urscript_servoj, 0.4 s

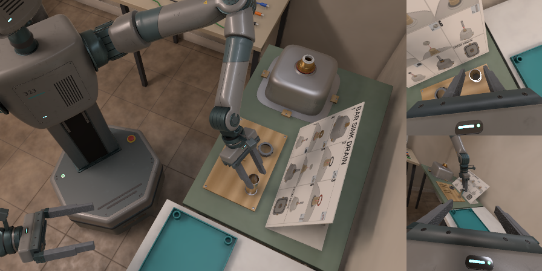R joints 34 41 -19 125 -88 52 -45, 564 -86 243, 33 93 -14, 88 -25 41, 128. L joints -50 127 33 114 -113 51 84, 662 416 113, 51 15 -85, 28 -96 0, 56. Torso joints 606. Base. Camera 968 46 1194, -43 25 -87, 54 84 -2
servoj([0.5885, 0.7074, -0.3370, 2.1865, -1.5328, 0.9055, -0.7807]) # right
rq_move(0) # right
servoj([-0.8688, 2.2198, 0.5846, 1.9919, -1.9779, 0.8952, 1.4623]) # left
rq_move(143) # left
set_torso([0.606])
set_base([0.000, 0.000, 0.0000])

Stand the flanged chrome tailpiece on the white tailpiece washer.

servoj([-0.9683, 2.2237, 0.5847, 1.9847, -2.0932, 0.8609, 1.5496]) # left
set_base([0.000, 0.000, 0.0003])
